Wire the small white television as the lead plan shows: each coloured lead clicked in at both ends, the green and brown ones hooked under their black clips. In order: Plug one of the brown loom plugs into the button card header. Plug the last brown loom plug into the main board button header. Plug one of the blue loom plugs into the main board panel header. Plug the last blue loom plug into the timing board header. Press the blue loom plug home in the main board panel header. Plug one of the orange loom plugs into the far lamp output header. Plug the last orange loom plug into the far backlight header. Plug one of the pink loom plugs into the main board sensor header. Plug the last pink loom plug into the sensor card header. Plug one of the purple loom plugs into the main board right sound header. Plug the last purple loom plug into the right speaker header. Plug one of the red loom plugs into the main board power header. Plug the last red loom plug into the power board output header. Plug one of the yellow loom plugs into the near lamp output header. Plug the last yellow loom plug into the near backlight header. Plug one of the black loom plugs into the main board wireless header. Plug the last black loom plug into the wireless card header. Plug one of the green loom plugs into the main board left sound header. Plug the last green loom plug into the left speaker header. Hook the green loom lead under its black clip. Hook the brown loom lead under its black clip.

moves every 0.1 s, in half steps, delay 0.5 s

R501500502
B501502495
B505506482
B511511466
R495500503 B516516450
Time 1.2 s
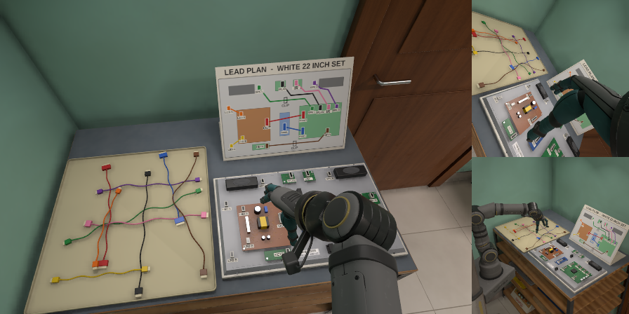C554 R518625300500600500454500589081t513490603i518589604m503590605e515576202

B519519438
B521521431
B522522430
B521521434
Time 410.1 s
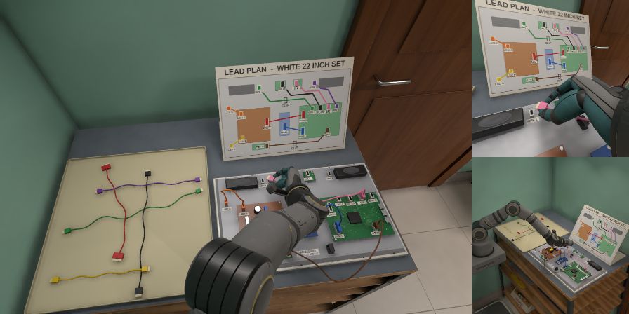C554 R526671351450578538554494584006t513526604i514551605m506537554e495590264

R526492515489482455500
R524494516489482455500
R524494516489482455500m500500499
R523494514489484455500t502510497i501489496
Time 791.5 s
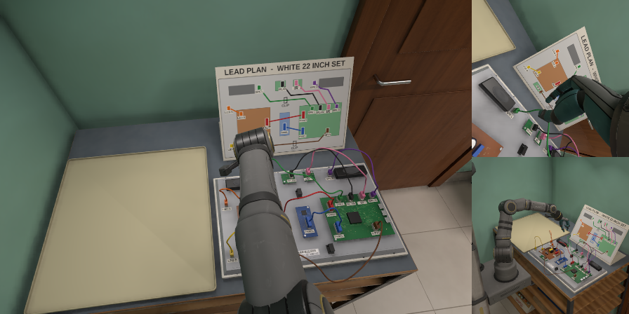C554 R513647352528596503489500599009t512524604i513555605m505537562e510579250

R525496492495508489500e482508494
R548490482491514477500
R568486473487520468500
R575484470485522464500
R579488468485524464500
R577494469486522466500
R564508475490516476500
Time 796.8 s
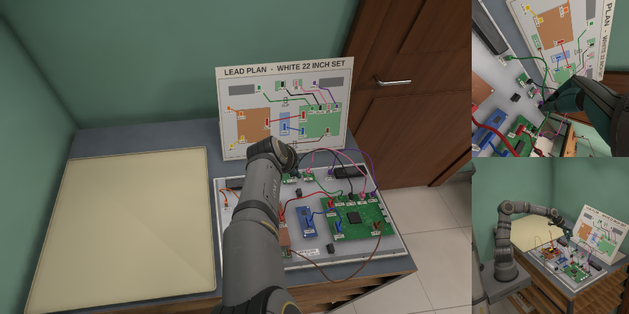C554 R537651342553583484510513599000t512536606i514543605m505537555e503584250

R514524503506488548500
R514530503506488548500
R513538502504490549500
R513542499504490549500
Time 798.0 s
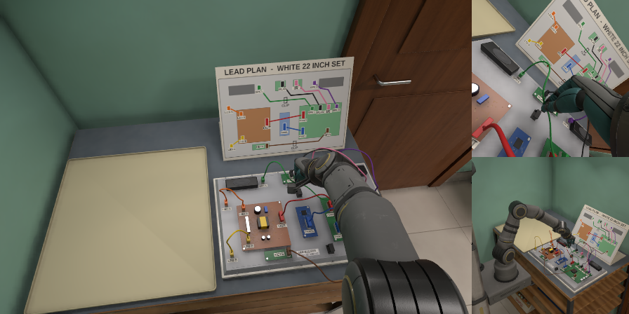C554 R540664342495600494489506599000t512536606i514543605m505538553e536573255

R502534496
R500526504
R498516513
R498508520
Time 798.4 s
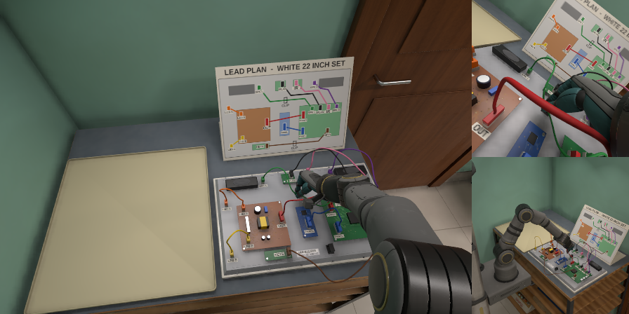C554 R541674339477597496484500599000t512536606i514543605m505538553e544576260

R497502525
R496502528
R497502530
R497502525
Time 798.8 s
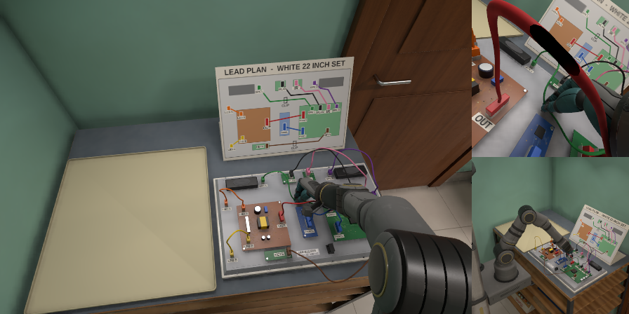C554 R542680338476597496484500599000t512536606i514543605m505538553e546578263

hold
hold
hold
hold
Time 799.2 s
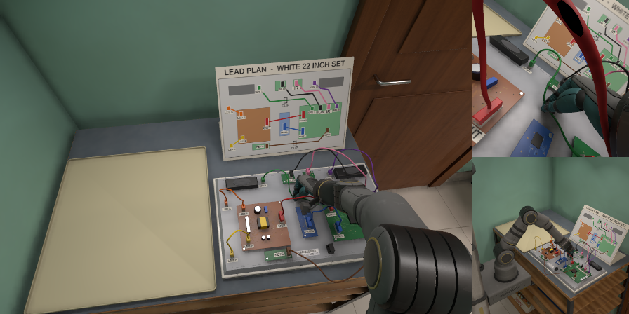C554 R541681342476597496484500599000t512535606i514543605m505538553e545580266

hold
hold
hold
R500502504
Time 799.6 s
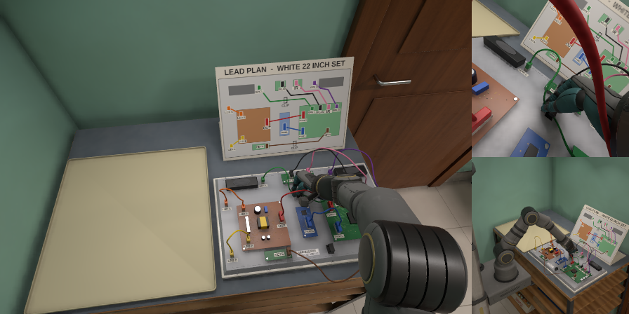C554 R541681345476597496484500599000t512535606i514543605m505538553e545581267

R500500507
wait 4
Rt501513495i502488495
Rt501505498i501496498m500499504
Rt500495499i499506500m500498508
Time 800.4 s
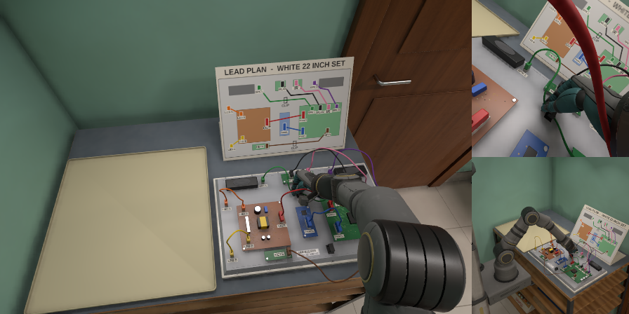C554 R541681345476597496484500599000t512535606i514543605m505538553e545581268

Rt500492499i498512501m500499507
Rt500491499i498510500m500500505
Rm500500502
Rt500497500i500501500m500500502
Ri500499500
Rt500501500
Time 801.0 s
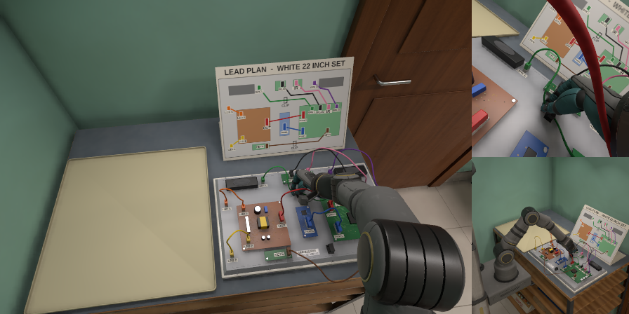C554 R541681346476597496484500599000t513535605i515544605m505537556e545581268

Rt500501500
hold
hold
R498486501
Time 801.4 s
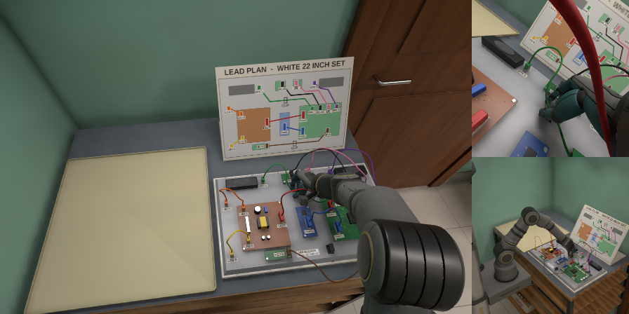C554 R541681346476597496484500599006t513526605i513553606m505537562e545581268

R496472500
R489452502
R485436502
R483424503501500494500
R482414502503500489500
R484408501502500480500
R485404498502500473500
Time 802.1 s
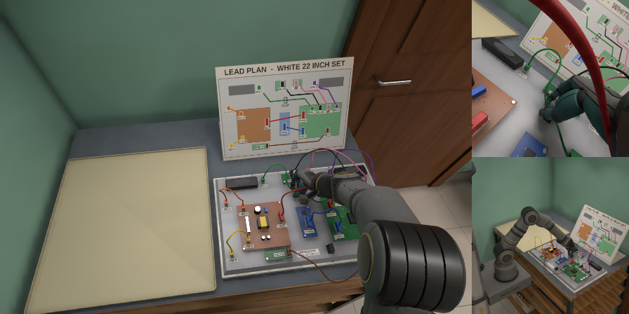C554 R540679346476597496484500599004t513527605i513552606m505537562e545581267

R483400496503500467500
R485404498505500466500
R490430499504500476500
hold
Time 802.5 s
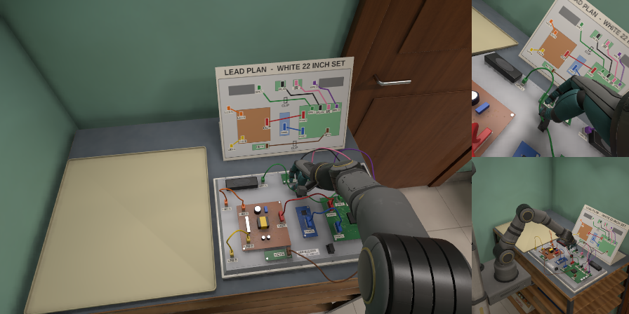C554 R537666346479598497484500599004t513527605i513552606m505537562e540575259

hold
hold
R500500500
hold
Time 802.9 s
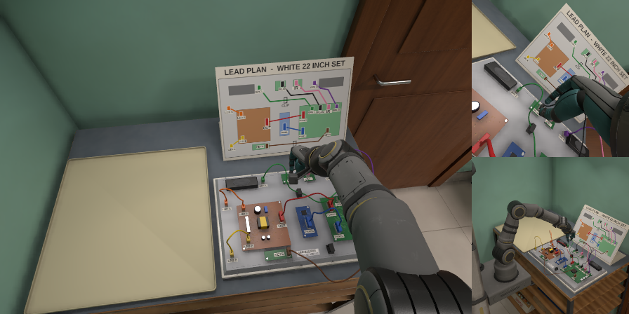C554 R535650345497600499484501599004t513527605i513552606m505537562e535570249

hold
hold
hold
hold
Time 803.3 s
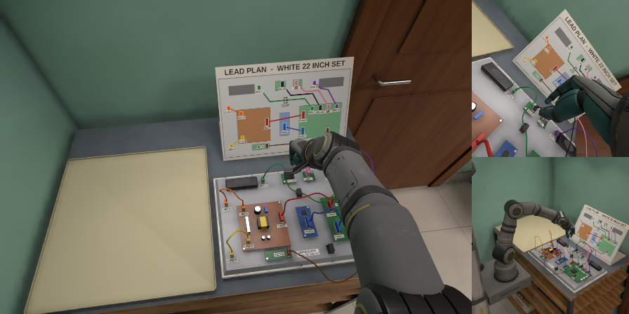C554 R535647345500600499484501599004t513527605i513552606m505537562e535570249

hold
hold
R500500500
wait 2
R533478489507504500500t500501500i500499500
R566458478515506502500t501510497i502490497m500500499
R597448466521508504500t500502500i500497500m499500500
R608458462524508504500t501507498i501493498m500500499
R614484460526504505500t501516494i502485493m500500498
R618510458528502504500t499500500i500499500m500500501
R621528456531502504500t500501500i499499500m500500497
R624536457533502503500t499495502i495505502m500500502
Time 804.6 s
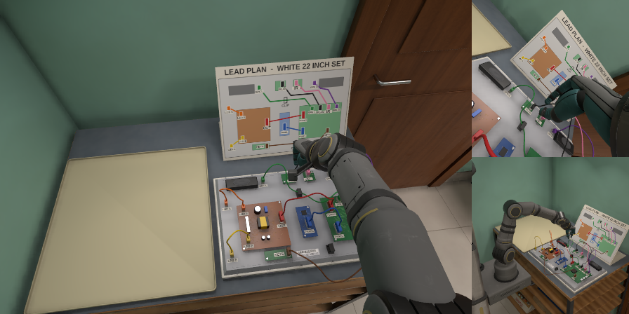C554 R539645344500600502485498599001t513529604i514549605m505537562e537569245

R621538461534502502500i499504501m500500501
R616542467533500501500i499503501
R594550482526500500500
R572560498e512530589
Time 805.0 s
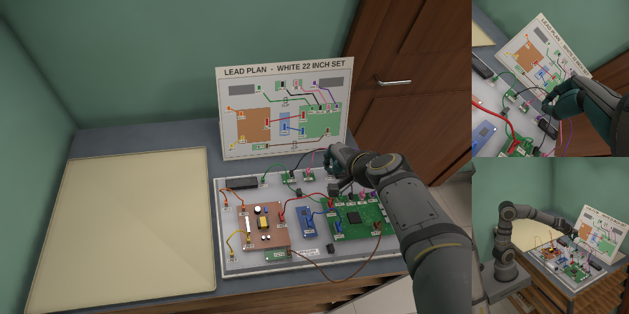C554 R559641337497598519489481597000t513535603i517544604m505537561e544567236

R552568512
R540572520
R530568522
R521564520
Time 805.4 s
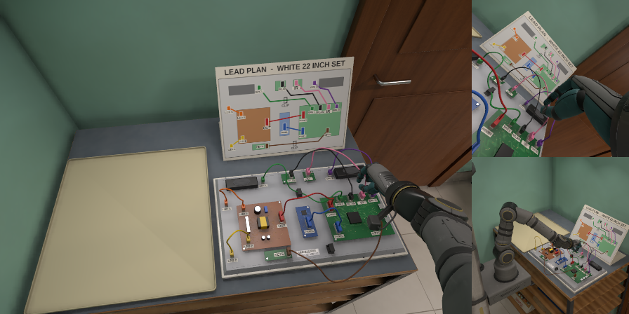C554 R578647330495593537490463592000t512531604i514548605m505537562e547568242

R512554519
R505546516
R501540516
R498536513
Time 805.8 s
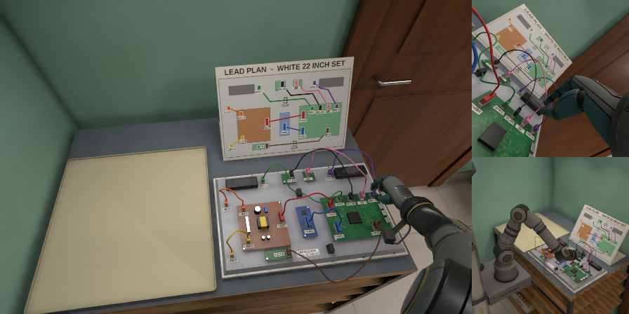C554 R587658332495591541489459591000t512531605i514548606m505537562e549575257

R499524510
hold
R499504503
hold
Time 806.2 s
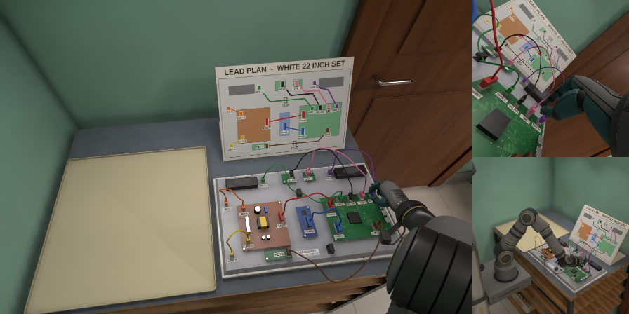C554 R589667335495591541490459591000t512531605i514548606m505537562e551579263

hold
hold
hold
hold
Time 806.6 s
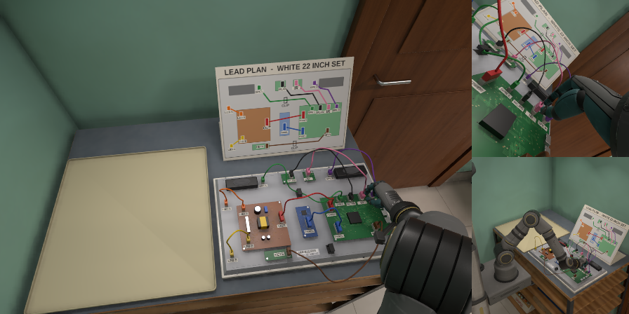C554 R589671336495591541490459591000t512531605i514548606m505537562e552582267

hold
R500504500
R500510500
R501514502
R501514502
R501512502
R499510503
hold
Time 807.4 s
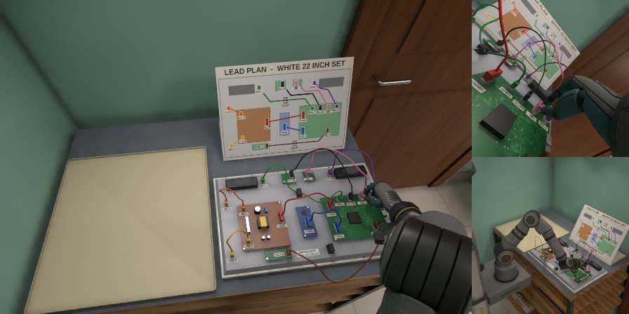C554 R589672336495591541490459591000t512531605i514548606m505537562e552582267

Ri499500500
hold
hold
hold
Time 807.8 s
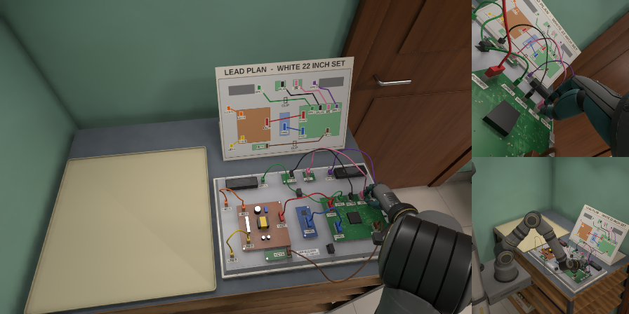C554 R589674337495591541490459590000t512531605i514548606m505537562e552583269

hold
hold
R500510500i500499499
R499512498
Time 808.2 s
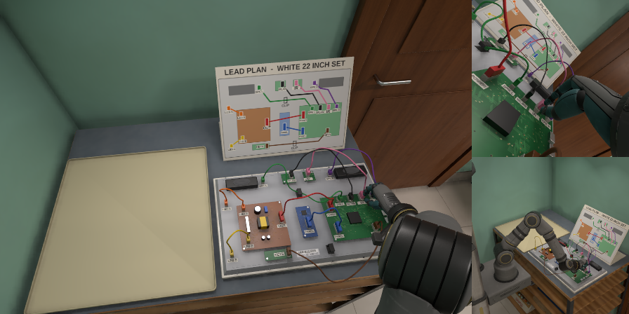C554 R589674337495591541490458590000t512531605i513548606m505537562e552583269

hold
R499514498
hold
Ri500497500
R500512500
Ri500496500
Ri500496499
hold
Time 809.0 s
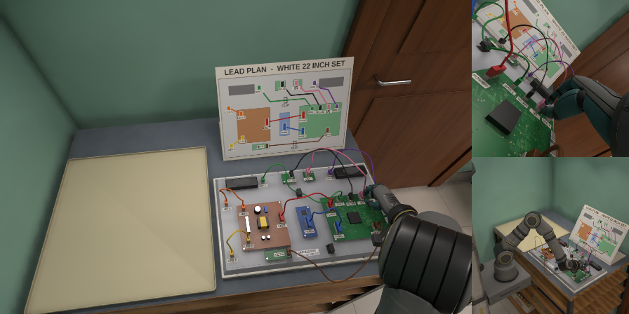C554 R589674336495591542490458590000t512531605i513549605m505537562e553584269

Ri500495498
Ri501495498
hold
Ri501494498
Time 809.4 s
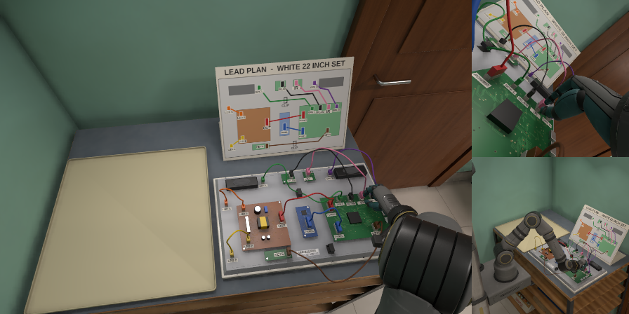C554 R589674336495591542490458590000t512530605i513550606m505537562e553584269

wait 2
R502502499497500499500
R502492496500500500500i501493498
R503476489
R503456482
R496436474496500498500i500502501
R486420473492500495500i499504502
R470408474483502492500
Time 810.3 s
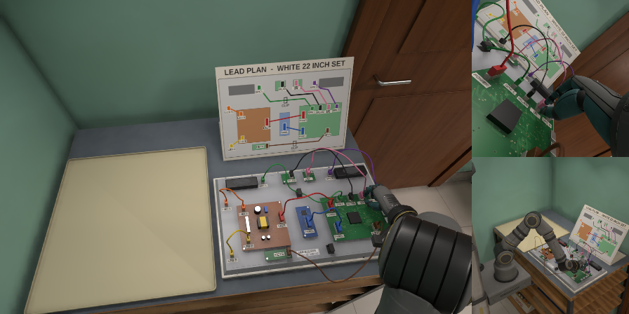C554 R589674336495591542490458590000t512530605i513549606m505537562e553583269

R459398476475502490500i499503501
R450394477471504487500i500501500
R446394477470504486500
R433406478473504483500
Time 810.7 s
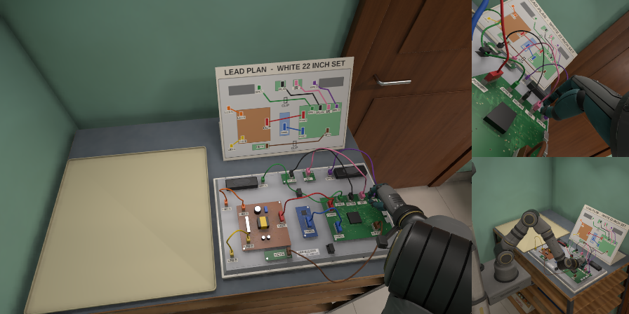C554 R589667333496591541489458590000t512530605i514544604m505537562e550577261

R419418482478504483500
R403430484481504481500
R393438486484502482500
R387442485484502482500
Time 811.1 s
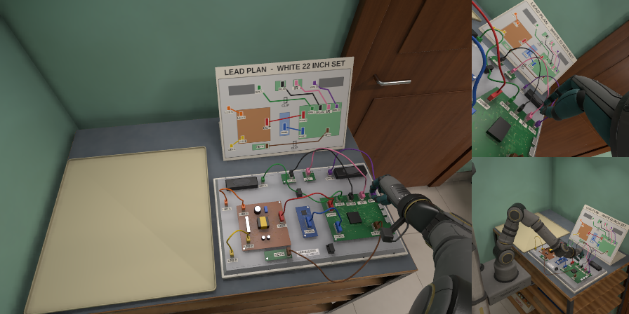C554 R583653329500595531488470595000t512530605i513548606m505537562e546569245

R385446484484502482500
R385448481483504480500
R391452483484504482500
R423466489
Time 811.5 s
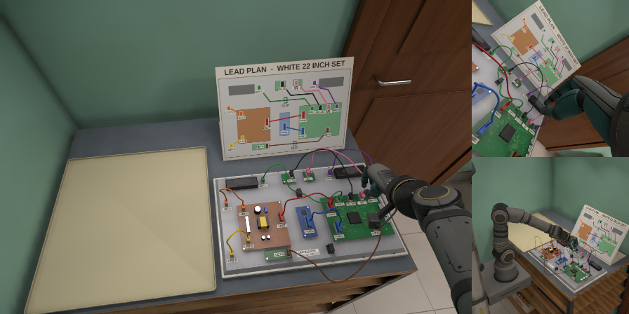C554 R571639325509598517488484598000t512531605i513548606m505537562e546566224

R457482496494502494500
hold
hold
hold
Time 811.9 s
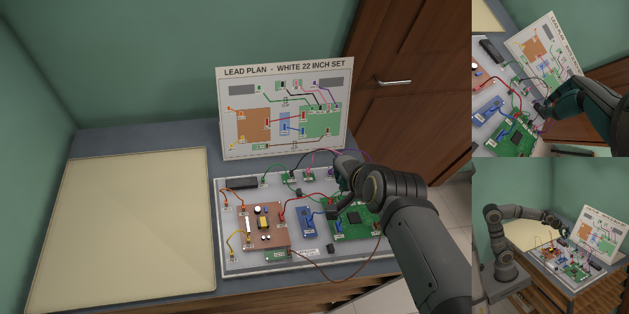C554 R552629322520598508488494599000t512531605i513548606m505537562e541566217

hold
B498498500
B492490500
B483479501
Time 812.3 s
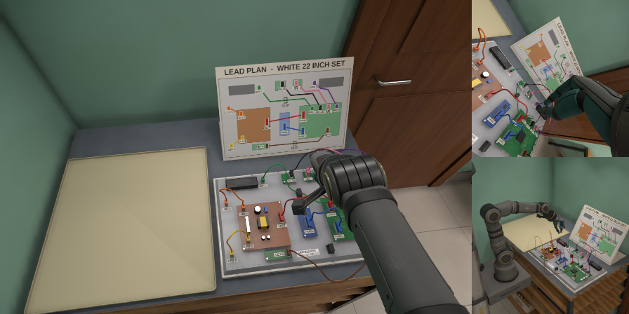C554 R542625320526597503489499599000t512531605i513548606m505537562e539567216

R508498498 B473469501
B466461501
B461455501
B459452501
B459452501
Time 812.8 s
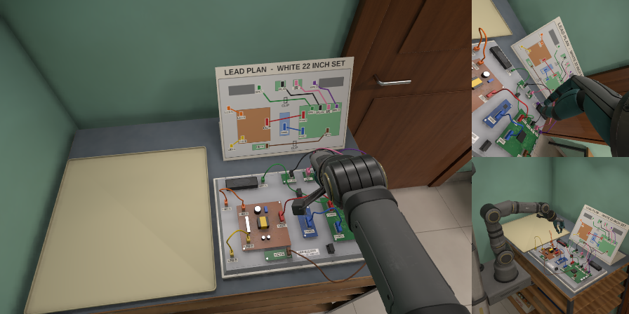C554 R543625320526597503489500599000t512531605i513548606m505537562e540567215

B461454501
B466459501
B472467501
B480478501
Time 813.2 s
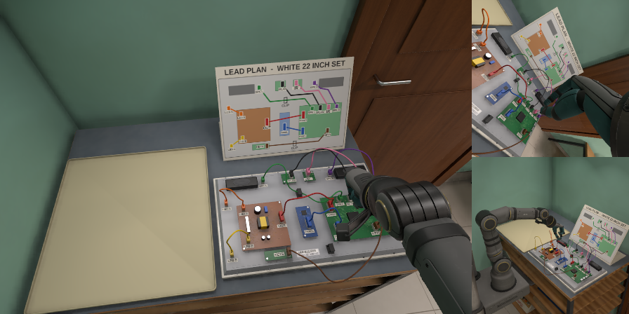C554 R562625306526597503489500599000t512531605i513548606m505537562e562567200

B490489501
hold
hold
hold
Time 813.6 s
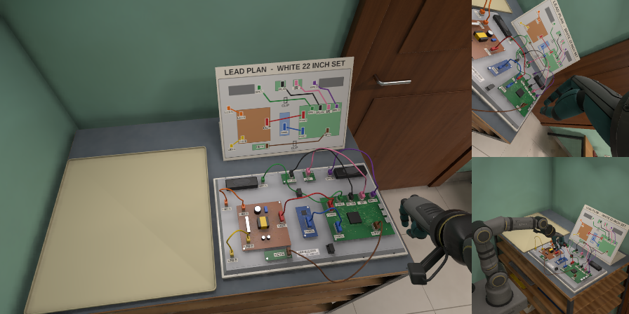C554 R582625292525597504488499599000t512531605i513548606m505537562e581567187

hold
hold
hold
R501502502
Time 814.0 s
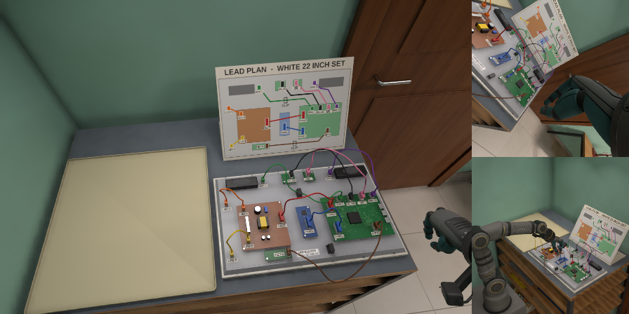C554 R586625290526597503488500599000t512531605i513548606m505537562e584567185

R501510502e500510500
R501524502e500524500
R501540502e500540500
R501554502e500550500
R501564502e501554502
